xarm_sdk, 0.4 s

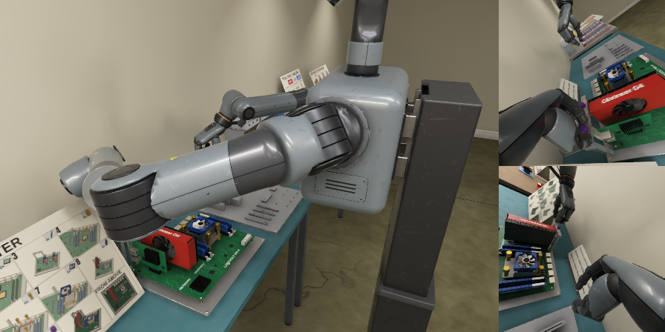R 533 -185 209, 0 0 -100, 74 67 0, 7, tips 16 30 124, 25 63 125, 6 44 74, -13 40 67. L 592 166 156, -1 2 -100, -24 97 2, 19, tips 17 -29 124, 25 -64 125, 6 -64 125, -13 -40 66. Base. Camera -33 741 702, 37 -83 -43, -91 -41 0
right.set_servo_cartesian([532.8, -184.9, 208.8, 179.9, -0.1, 132.0])
right.set_gripper_position(65)
right.move_thumb(16.4, 29.6, 123.6)
right.move_index(24.9, 62.9, 125.0)
right.move_middle(5.6, 44.0, 74.5)
right.move_ring(-13.1, 40.4, 66.6)
left.set_servo_cartesian([592.4, 165.5, 155.9, 178.9, -0.2, -166.0])
left.set_gripper_position(166)
left.move_thumb(17.1, -29.0, 123.5)
left.move_index(25.1, -64.4, 124.5)
left.move_middle(5.6, -64.2, 124.8)
left.move_ring(-13.1, -40.4, 66.4)
base.move(0.0, 0.0, 0.0)

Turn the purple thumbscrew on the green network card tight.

right.set_servo_cartesian([533.1, -185.2, 209.0, 179.9, 0.0, 131.9])
right.set_gripper_position(67)
right.move_thumb(16.5, 29.4, 123.6)
right.move_index(24.6, 62.1, 124.9)
right.move_middle(5.6, 44.0, 74.6)
right.move_ring(-13.2, 40.6, 66.1)
left.set_servo_cartesian([592.1, 163.7, 155.1, 179.8, -0.1, -131.3])
left.set_gripper_position(169)
left.move_thumb(17.0, -29.2, 123.5)
left.move_index(25.5, -63.7, 124.4)
left.move_middle(5.6, -64.0, 124.8)
left.move_ring(-13.3, -40.4, 66.2)
